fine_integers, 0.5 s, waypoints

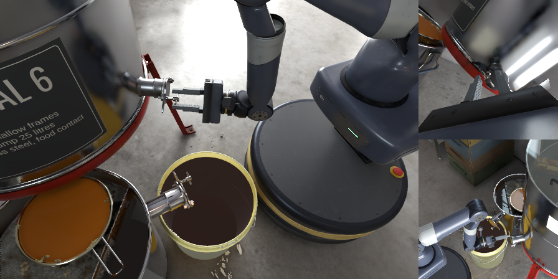R 520 -194 548, 89 -45 -1, -21 -43 88, 32. Camera 639 263 1037, -25 -51 -82, -92 39 4
51970,-19354,54820,16439,5119,12305,3231

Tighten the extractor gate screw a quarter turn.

52090,-19427,54764,16447,5120,12304,50
